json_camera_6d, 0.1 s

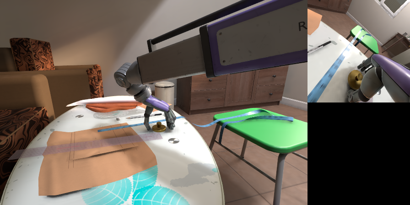R 21 90 637, 2 96 28, 97 -9 22, 67, tips 15 7 122, 21 88 123, 4 88 123, -12 89 120, -28 89 104. Camera 733, -2 -96 -29
{"arm": {"position": [0.021, 0.090, 0.637], "rotation": [-0.240, -0.272, 0.932, 0.971, -0.089, 0.224], "gripper": 0.067, "thumb": [0.015, 0.007, 0.122], "index": [0.021, 0.088, 0.123], "middle": [0.004, 0.088, 0.123], "ring": [-0.012, 0.089, 0.120], "little": [-0.028, 0.089, 0.104]}}

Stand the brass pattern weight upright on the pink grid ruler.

{"arm": {"position": [0.021, 0.092, 0.638], "rotation": [-0.240, -0.271, 0.932, 0.971, -0.088, 0.224], "gripper": 0.067, "thumb": [0.015, 0.007, 0.122], "index": [0.021, 0.089, 0.123], "middle": [0.004, 0.088, 0.123], "ring": [-0.012, 0.088, 0.119], "little": [-0.028, 0.089, 0.104]}}
